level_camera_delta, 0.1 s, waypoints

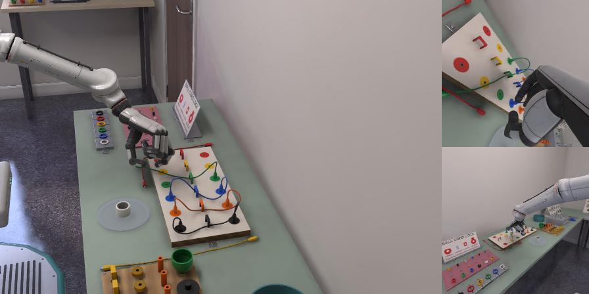R -184 914 1319, 4 87 -49, 100 -3 3, 11, tips 24 43 155, 25 90 156, 9 62 105, -14 57 94, -31 55 85. Base. Camera 1002, 2 53 85, 100 -4 0

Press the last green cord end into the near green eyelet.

R492502502507506500497t500502499i500498500m500500500r500500500l501501499
